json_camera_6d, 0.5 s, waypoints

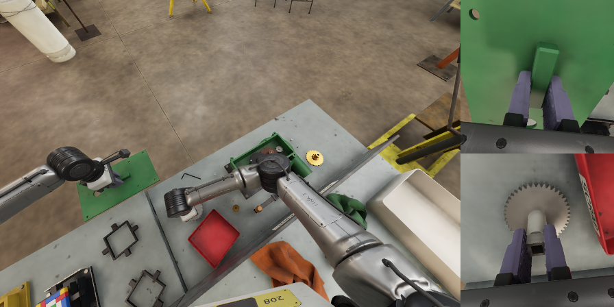R -169 233 648, 0 43 90, 54 76 -36, 18. L -427 101 570, 0 43 90, 54 76 -36, 18. Base. Camera 753, 0 -43 -90
{"right": {"position": [-0.169, 0.233, 0.648], "rotation": [0.839, -0.493, 0.233, 0.545, 0.757, -0.362], "gripper": 0.018}, "left": {"position": [-0.427, 0.101, 0.570], "rotation": [0.842, -0.487, 0.233, 0.540, 0.761, -0.360], "gripper": 0.018}, "base": [0.000, 0.000, 0.000]}

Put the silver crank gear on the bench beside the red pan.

{"right": {"position": [-0.170, 0.233, 0.651], "rotation": [0.839, -0.493, 0.233, 0.545, 0.757, -0.360], "gripper": 0.032}, "left": {"position": [-0.427, 0.100, 0.568], "rotation": [0.841, -0.488, 0.234, 0.541, 0.760, -0.359], "gripper": 0.000}, "base": [0.000, 0.000, 0.000]}
